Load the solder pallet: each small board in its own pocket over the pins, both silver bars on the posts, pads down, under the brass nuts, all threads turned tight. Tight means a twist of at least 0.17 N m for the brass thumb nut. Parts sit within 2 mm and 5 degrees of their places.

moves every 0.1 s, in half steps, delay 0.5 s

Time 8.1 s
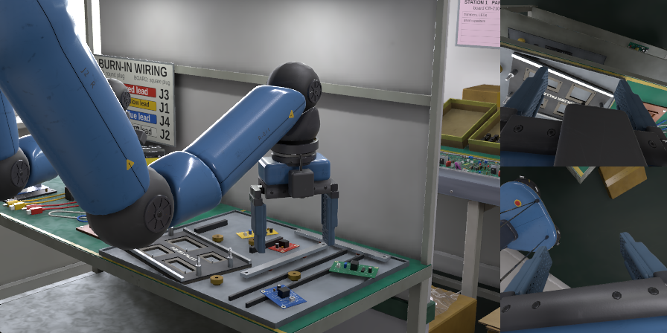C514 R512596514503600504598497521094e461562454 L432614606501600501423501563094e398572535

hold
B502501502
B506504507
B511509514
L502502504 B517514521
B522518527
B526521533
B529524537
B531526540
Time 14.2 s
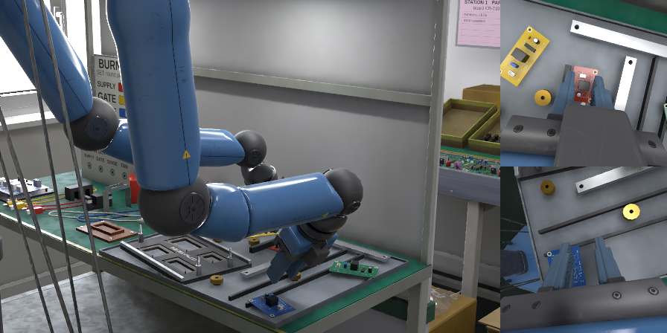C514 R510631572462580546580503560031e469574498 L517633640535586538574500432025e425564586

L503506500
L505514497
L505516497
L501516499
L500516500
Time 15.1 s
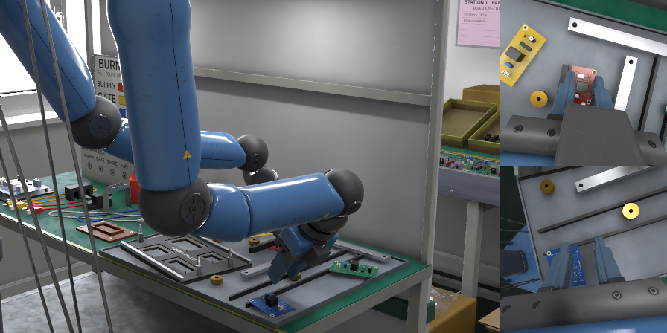C514 R511631572462580546580503560031e469574498 L518636640534586538574500433025e427563587

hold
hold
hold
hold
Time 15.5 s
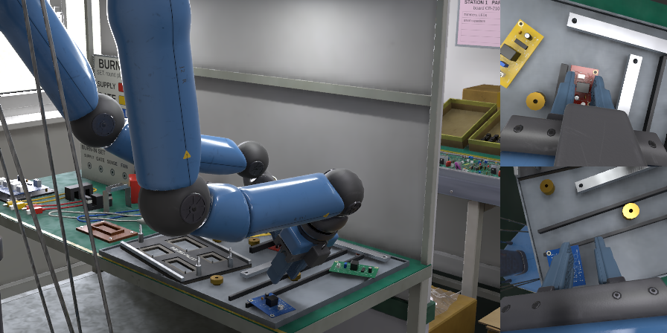C514 R511631572462580546580503560031e469574498 L518639640535586538574500433025e428562587

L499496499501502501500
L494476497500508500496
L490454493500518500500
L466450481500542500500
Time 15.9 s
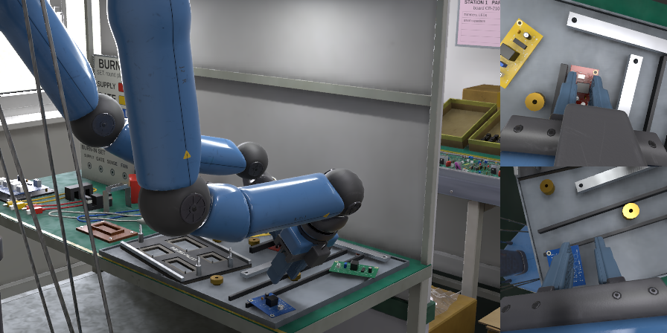C514 R511631572462580546580503560031e469574498 L518639640535586538574499433017e428562587

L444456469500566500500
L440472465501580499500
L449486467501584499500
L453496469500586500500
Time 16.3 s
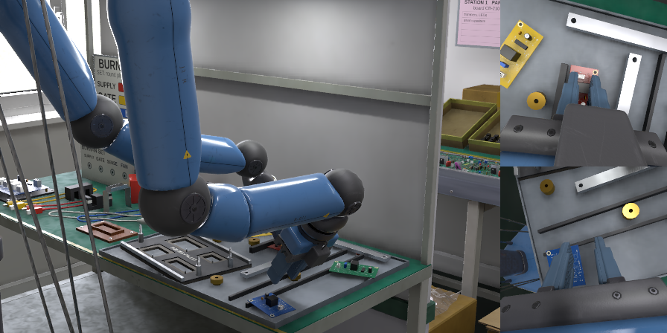C514 R511631572462580546580503560031e469574498 L517635640537586536571500429017e424565586

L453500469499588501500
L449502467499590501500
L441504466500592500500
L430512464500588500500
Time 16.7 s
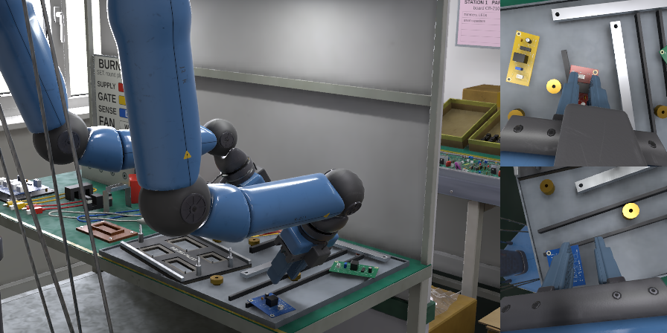C514 R510631572462580546580503560031e469574498 L506627633550586514527500404017e408571583

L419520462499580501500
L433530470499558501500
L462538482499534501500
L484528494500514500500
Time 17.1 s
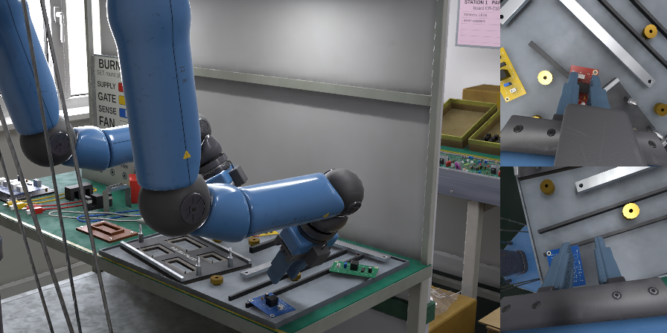C514 R511631572462580546580503560031e469574498 L495627626548586480461500408017e406570586

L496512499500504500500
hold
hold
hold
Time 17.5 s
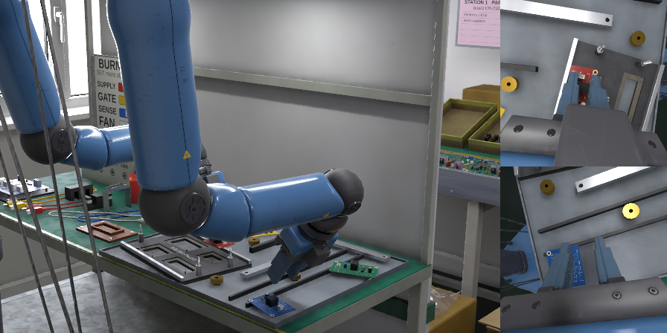C514 R510631572462580546580503560031e469574498 L480632619532585459421500439017e406570588

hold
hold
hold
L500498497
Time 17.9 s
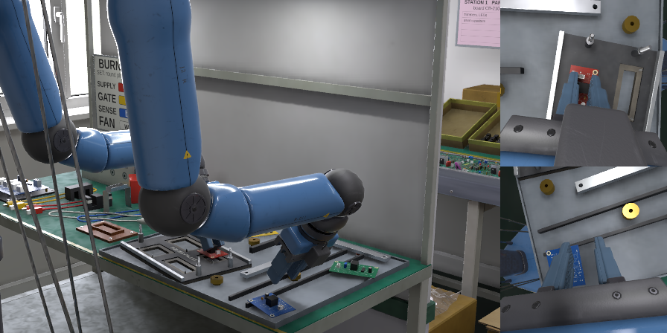C514 R511631572462580546580503560031e469574498 L479635618530585457418500442017e406570588

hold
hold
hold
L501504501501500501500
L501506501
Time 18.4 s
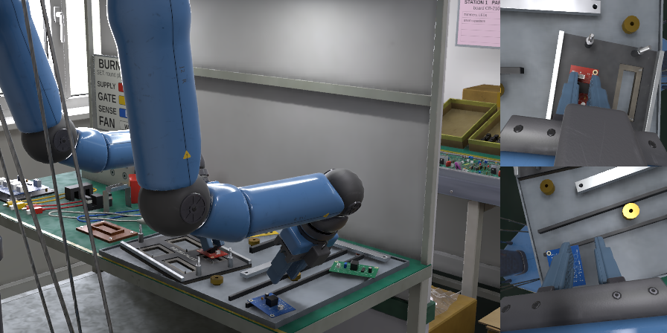C514 R511631572462580546580503560031e469574498 L479635618530585457418500442017e406570588

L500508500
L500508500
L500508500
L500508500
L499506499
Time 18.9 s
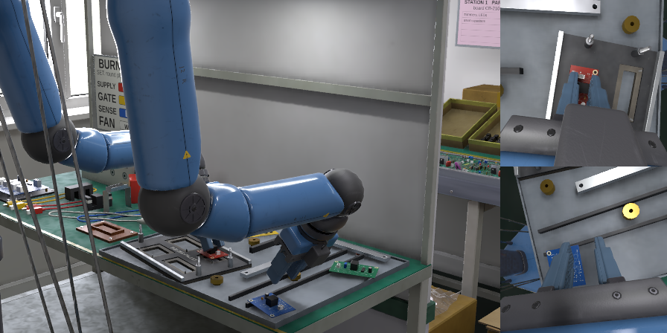C514 R511631572462580546580503560031e469574498 L479635618530586458418500442017e406570588

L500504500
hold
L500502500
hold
